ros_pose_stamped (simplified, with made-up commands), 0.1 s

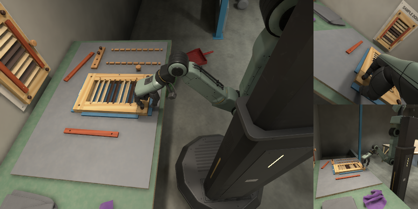R 137 395 71, 0 6 -100, 17 98 6, 14, tips 19 33 148, 20 80 150, 8 52 89, -13 49 79. Base. Camera -354 314 746, 58 5 -81, -5 -99 -10
pose: {position: {x: 0.1373, y: 0.3946, z: 0.0710}, orientation: {x: -0.087, y: -0.996, z: -0.031, w: 0.002}}
gripper: {position: 0.0137}
thumb: {thumb_x: 0.0192, thumb_y: 0.0333, thumb_z: 0.1483}
index: {index_x: 0.0202, index_y: 0.0799, index_z: 0.1499}
middle: {middle_x: 0.0079, middle_y: 0.0523, middle_z: 0.0894}
ring: {ring_x: -0.0131, ring_y: 0.0488, ring_z: 0.0795}
base: {forward: 0.0000, left: 0.0000, turn_left: 0.000}

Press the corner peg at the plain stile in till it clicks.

pose: {position: {x: 0.1383, y: 0.3968, z: 0.0730}, orientation: {x: -0.086, y: -0.996, z: 0.001, w: 0.001}}
gripper: {position: 0.0146}
thumb: {thumb_x: 0.0195, thumb_y: 0.0336, thumb_z: 0.1483}
index: {index_x: 0.0194, index_y: 0.0808, index_z: 0.1506}
middle: {middle_x: 0.0078, middle_y: 0.0524, middle_z: 0.0898}
ring: {ring_x: -0.0131, ring_y: 0.0490, ring_z: 0.0792}
